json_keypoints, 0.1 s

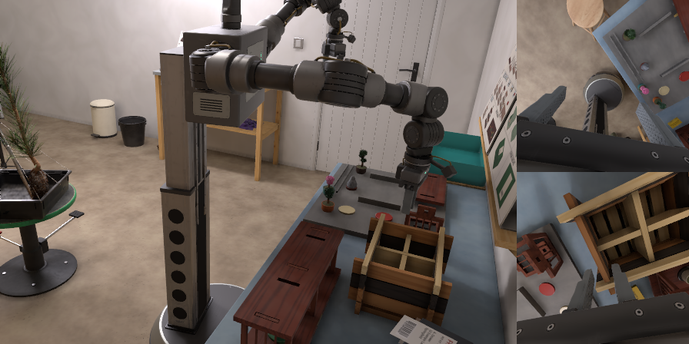R 638 -280 203, 0 0 -100, -34 -94 0, 29. L 358 362 423, 0 0 -100, 50 -87 0, 110. Base. Camera 460 -1362 732, -20 89 -40, 97 23 4
{"right": {"points": [638.3, -280.1, 323.3, 646.5, -257.1, 203.3, 630.0, -303.1, 203.3]}, "left": {"points": [357.4, 362.0, 543.4, 390.0, 305.3, 423.6, 325.1, 417.9, 423.2]}, "base": [0.0, 0.0, 0.000]}

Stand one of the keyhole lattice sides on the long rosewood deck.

{"right": {"points": [638.0, -281.1, 323.1, 646.3, -257.9, 203.2, 629.8, -303.9, 203.1]}, "left": {"points": [357.9, 361.2, 543.5, 390.4, 304.7, 423.7, 325.5, 417.3, 423.4]}, "base": [-0.1, 0.0, 0.062]}
